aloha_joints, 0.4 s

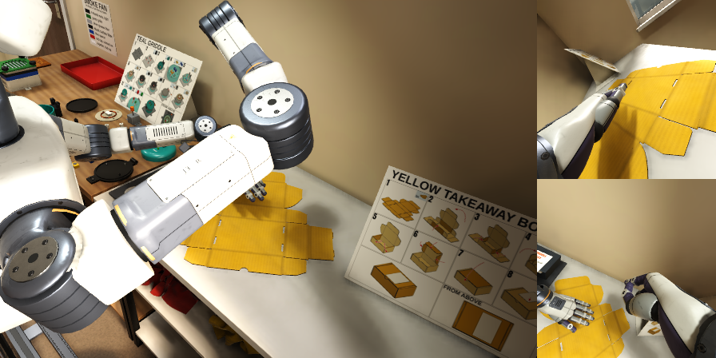R joints 111 2 -86 78 -107 90 -105, 579 102 1163, 0 0 -100, 100 0 0, 0, tips 33 79 95, 28 106 124, 5 40 64, -10 38 59, -22 37 55. L joints 38 39 -37 78 99 -70 -62, 562 180 828, -3 -29 -96, -24 93 -27, 28, tips 56 -104 74, 27 -141 101, 5 -154 102, -18 -145 97, -40 -123 85. Torso joints 683. Base. Camera 72 -609 1575, 50 64 -59, 81 -58 6
[0.660, 0.680, -0.650, 1.369, 1.722, -1.218, -1.087, 0.29, 0.056, -0.104, 0.074, 0.027, -0.141, 0.101, 0.005, -0.154, 0.102, -0.018, -0.145, 0.097, -0.040, -0.123, 0.085, 1.930, 0.035, -1.504, 1.353, -1.862, 1.564, -1.831, 0.00, 0.033, 0.079, 0.095, 0.028, 0.106, 0.124, 0.005, 0.040, 0.064, -0.010, 0.038, 0.059, -0.022, 0.037, 0.055, 0.683, 0.000, 0.000, 0.000]

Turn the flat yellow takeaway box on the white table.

[0.758, 0.631, -0.828, 1.296, 1.753, -1.162, -1.216, 0.30, 0.056, -0.104, 0.074, 0.026, -0.143, 0.098, 0.004, -0.153, 0.103, -0.017, -0.145, 0.097, -0.040, -0.123, 0.085, 1.931, 0.035, -1.504, 1.353, -1.862, 1.564, -1.831, 0.00, 0.033, 0.078, 0.095, 0.029, 0.110, 0.122, 0.005, 0.040, 0.064, -0.010, 0.037, 0.059, -0.022, 0.038, 0.054, 0.683, 0.000, 0.000, 0.000]
